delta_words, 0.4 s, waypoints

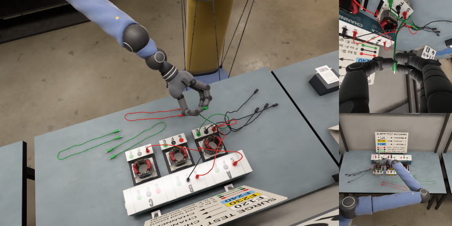R 99 719 393, 65 63 -42, 59 -7 81, 2, tips 0 -15 159, 15 7 160, -15 13 160. Base. Camera 992, -4 89 46, 100 5 0

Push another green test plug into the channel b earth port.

R left 23 up 12 near 81 tipaway 24 cw 30 tipright 30 close 2t500509495i500493496m500494497 B500500500
